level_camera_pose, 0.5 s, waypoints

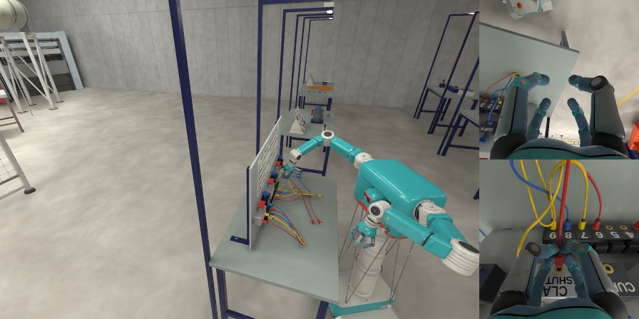R 342 1023 1558, -26 96 9, -88 -20 -44, 13, tips 0 -9 121, 9 0 122, 0 17 122, -16 0 123. L 556 910 802, -21 98 2, 65 15 -75, 44, tips 0 28 123, 29 0 123, 0 -29 123, -29 0 123. Base. Camera 1230, -1 48 88, 100 2 0
R586756639474596509412480456013t500500500i500500500m500500500r500500500 L639728451479598502565515425044t500500500i500500500m500500500r500500500 B500500500

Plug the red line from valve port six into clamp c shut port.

R581756641474596509412480457000t500526479i463500464m500461466r541500464
